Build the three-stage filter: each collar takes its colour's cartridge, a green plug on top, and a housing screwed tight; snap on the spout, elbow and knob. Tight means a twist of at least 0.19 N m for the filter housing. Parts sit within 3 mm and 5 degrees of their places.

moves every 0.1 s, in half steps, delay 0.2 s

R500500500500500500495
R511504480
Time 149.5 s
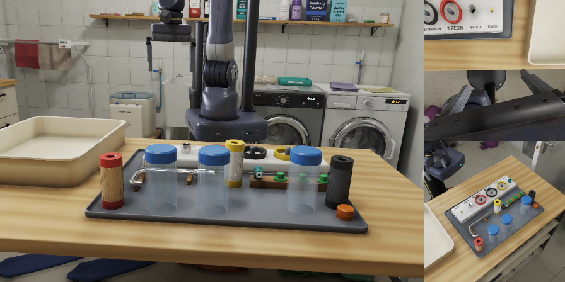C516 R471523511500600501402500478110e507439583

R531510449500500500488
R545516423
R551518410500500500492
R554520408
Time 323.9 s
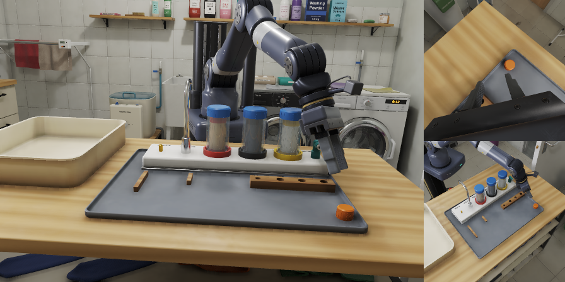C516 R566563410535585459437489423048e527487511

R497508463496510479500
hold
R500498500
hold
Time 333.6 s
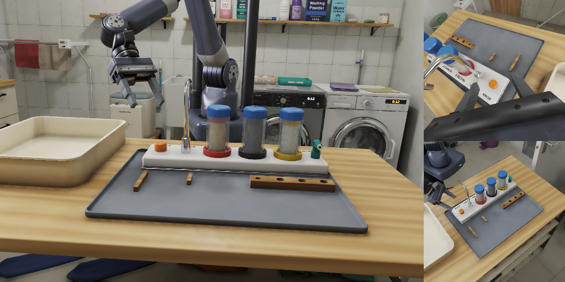C516 R462540465546574451427500432070e480453551

done
